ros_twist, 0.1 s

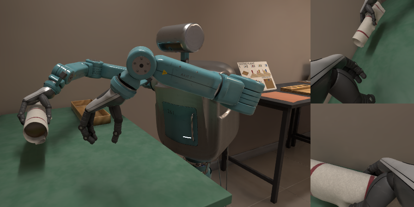R 713 -211 118, 23 51 -83, 91 -40 0, 50, tips 12 9 124, 21 76 126, 4 72 126. L 657 138 142, 0 0 -100, -61 79 0, 41, tips 15 -19 124, 21 -75 125, 4 -74 125. Base. Camera 949 609 365, -70 -68 -24, -70 72 0

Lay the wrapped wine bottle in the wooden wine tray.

right_twist: {linear: {x: -0.179, y: -0.145, z: 0.039}, angular: {x: 0.00, y: 0.00, z: 0.00}}
right_gripper: {position: 0.035}
right_thumb: {thumb_x: 0.000, thumb_y: 0.000, thumb_z: 0.000}
right_index: {index_x: 0.000, index_y: 0.000, index_z: 0.000}
right_middle: {middle_x: 0.000, middle_y: 0.000, middle_z: 0.000}
left_twist: {linear: {x: 0.000, y: 0.000, z: 0.000}, angular: {x: 0.00, y: 0.00, z: 0.00}}
left_gripper: {position: 0.040}
left_thumb: {thumb_x: 0.000, thumb_y: 0.000, thumb_z: 0.000}
left_index: {index_x: 0.000, index_y: 0.000, index_z: 0.000}
left_middle: {middle_x: 0.000, middle_y: 0.000, middle_z: 0.000}
cmd_vel: {linear: {x: 0.000, y: 0.000}, angular: {z: 0.00}}
